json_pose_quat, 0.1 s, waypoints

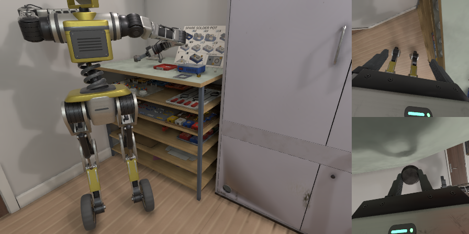R 484 -318 912, 31 86 -41, -94 34 0, 39. L 404 -2 1003, 0 0 -100, 0 -100 0, 110. Base. Camera -1120 -3 1156, 86 -31 -41, -35 -93 -3
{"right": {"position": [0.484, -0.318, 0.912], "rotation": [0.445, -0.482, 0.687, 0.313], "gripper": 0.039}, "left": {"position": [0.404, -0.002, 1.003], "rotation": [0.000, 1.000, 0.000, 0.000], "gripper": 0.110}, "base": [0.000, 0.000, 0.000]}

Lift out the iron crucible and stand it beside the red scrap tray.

{"right": {"position": [0.482, -0.318, 0.894], "rotation": [0.445, -0.482, 0.686, 0.313], "gripper": 0.029}, "left": {"position": [0.403, -0.002, 1.003]}, "base": [0.000, 0.000, 0.001]}
